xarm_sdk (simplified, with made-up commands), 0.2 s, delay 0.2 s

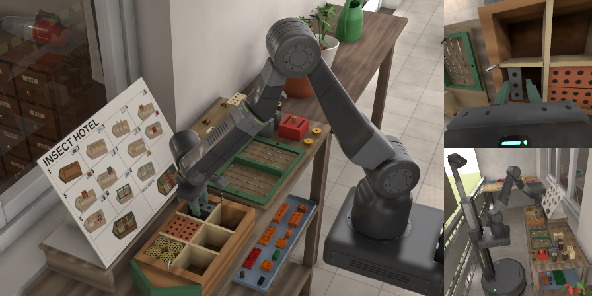R 502 169 915, -1 -24 -97, 3 97 -24, 34. Base. Camera -94 1282 1995, 35 -74 -58, -90 -43 0
arm.set_servo_cartesian([502.0, 169.4, 915.2, -166.2, -0.1, 178.4])
arm.set_gripper_position(261)
base.move(0.0, 0.0, 0.0)

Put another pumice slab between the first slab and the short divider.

arm.set_servo_cartesian([502.3, 169.4, 916.5, -166.1, -0.1, 178.4])
arm.set_gripper_position(302)
base.move(0.1, -0.1, 0.0)
